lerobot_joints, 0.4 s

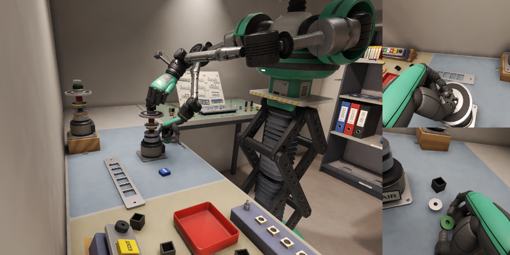R joints 59 63 -111 108 0 -54 143, 413 -272 -3, 22 27 -94, 76 -65 -1, 20, tips 17 23 107, 17 71 108, 7 44 64, -10 42 56, -22 42 51. L joints 79 -10 -94 67 -142 87 -52, 523 -166 207, 22 -26 -94, -77 -64 0, 11, tips 15 -29 124, 15 -66 125, 6 -44 74, -10 -40 66, -22 -39 60. Torso joints 349. Base. Camera 798 660 408, -46 -83 -31, -88 47 5
{"right_j1.pos": 59.0, "right_j2.pos": 62.9, "right_j3.pos": -110.7, "right_j4.pos": 108.0, "right_j5.pos": 0.0, "right_j6.pos": -53.9, "right_j7.pos": 143.1, "right_grip.pos": 21, "right_thumb_x.pos": 17.0, "right_thumb_y.pos": 22.7, "right_thumb_z.pos": 106.5, "right_index_x.pos": 17.3, "right_index_y.pos": 70.6, "right_index_z.pos": 107.9, "right_middle_x.pos": 6.5, "right_middle_y.pos": 44.4, "right_middle_z.pos": 63.7, "right_ring_x.pos": -10.0, "right_ring_y.pos": 42.3, "right_ring_z.pos": 56.4, "right_little_x.pos": -21.9, "right_little_y.pos": 41.6, "right_little_z.pos": 51.3, "left_j1.pos": 79.4, "left_j2.pos": -10.2, "left_j3.pos": -94.3, "left_j4.pos": 66.8, "left_j5.pos": -142.0, "left_j6.pos": 87.5, "left_j7.pos": -51.9, "left_grip.pos": 11, "left_thumb_x.pos": 15.3, "left_thumb_y.pos": -29.0, "left_thumb_z.pos": 124.3, "left_index_x.pos": 14.9, "left_index_y.pos": -65.6, "left_index_z.pos": 125.4, "left_middle_x.pos": 6.4, "left_middle_y.pos": -43.5, "left_middle_z.pos": 74.2, "left_ring_x.pos": -10.0, "left_ring_y.pos": -40.0, "left_ring_z.pos": 66.3, "left_little_x.pos": -21.5, "left_little_y.pos": -39.4, "left_little_z.pos": 59.9, "t1.pos": 349.1, "forward.pos": 0.0, "left.pos": 0.0, "turn_left.pos": 0.0}

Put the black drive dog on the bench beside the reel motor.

{"right_j1.pos": 59.0, "right_j2.pos": 62.9, "right_j3.pos": -110.6, "right_j4.pos": 108.0, "right_j5.pos": 0.0, "right_j6.pos": -53.9, "right_j7.pos": 143.1, "right_grip.pos": 27, "right_thumb_x.pos": 16.1, "right_thumb_y.pos": 18.6, "right_thumb_z.pos": 106.3, "right_index_x.pos": 16.5, "right_index_y.pos": 75.7, "right_index_z.pos": 107.9, "right_middle_x.pos": 6.5, "right_middle_y.pos": 43.7, "right_middle_z.pos": 74.1, "right_ring_x.pos": -10.0, "right_ring_y.pos": 41.0, "right_ring_z.pos": 63.3, "right_little_x.pos": -21.9, "right_little_y.pos": 40.5, "right_little_z.pos": 57.3, "left_j1.pos": 80.0, "left_j2.pos": -10.1, "left_j3.pos": -93.9, "left_j4.pos": 67.2, "left_j5.pos": -141.6, "left_j6.pos": 88.0, "left_j7.pos": -52.1, "left_grip.pos": 0, "left_thumb_x.pos": 17.0, "left_thumb_y.pos": -42.4, "left_thumb_z.pos": 120.3, "left_index_x.pos": 17.5, "left_index_y.pos": -52.0, "left_index_z.pos": 121.4, "left_middle_x.pos": 6.4, "left_middle_y.pos": -43.5, "left_middle_z.pos": 71.2, "left_ring_x.pos": -10.0, "left_ring_y.pos": -40.0, "left_ring_z.pos": 63.3, "left_little_x.pos": -20.5, "left_little_y.pos": -39.4, "left_little_z.pos": 56.9, "t1.pos": 349.1, "forward.pos": 0.1, "left.pos": -0.1, "turn_left.pos": 0.0}
